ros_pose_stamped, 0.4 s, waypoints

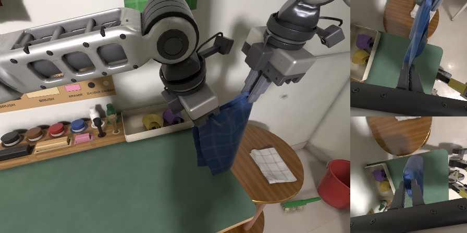R 421 -235 1081, 26 5 -96, -95 -16 -27, 13. L 403 -117 1039, 28 -34 -90, -95 -24 -20, 3. Base. Head -10 37. Camera 126 -15 1265, 79 -14 -60, -17 -99 0
right_pose: {position: {x: 0.4207, y: -0.2346, z: 1.0806}, orientation: {x: -0.757, y: 0.640, z: -0.086, w: 0.103}}
right_gripper: {position: 0.0129}
left_pose: {position: {x: 0.4028, y: -0.1167, z: 1.0391}, orientation: {x: 0.757, y: -0.614, z: 0.221, w: 0.046}}
left_gripper: {position: 0.0032}
base: {forward: 0.0000, left: 0.0000, turn_left: 0.000}
head: {pan: -0.173, tilt: 0.645}

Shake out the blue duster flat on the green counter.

right_pose: {position: {x: 0.4312, y: -0.2155, z: 1.1011}, orientation: {x: -0.755, y: 0.639, z: -0.094, w: 0.115}}
right_gripper: {position: 0.0102}
left_pose: {position: {x: 0.4148, y: -0.1074, z: 1.0363}, orientation: {x: 0.746, y: -0.591, z: 0.289, w: 0.104}}
left_gripper: {position: 0.0049}
base: {forward: 0.0000, left: 0.0001, turn_left: 0.000}
head: {pan: -0.173, tilt: 0.643}
